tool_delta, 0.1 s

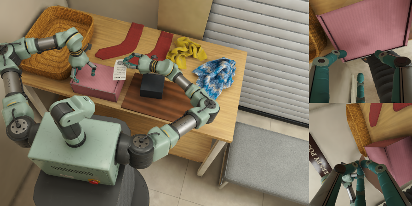R -104 1138 876, -88 28 39, -14 62 -77, 0, tips 0 -6 147, 7 5 147, -6 4 146. L -319 1166 810, 3 99 -10, 100 -3 1, 77, tips 0 47 147, 40 -23 147, -40 -23 146. Base. Camera 2128, 3 87 49, 100 -4 0

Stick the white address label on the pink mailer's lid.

R466517556505504492500t500508496i489493494m508494495 L498496495499499506492t500495500i496502500m504502500 B500500500
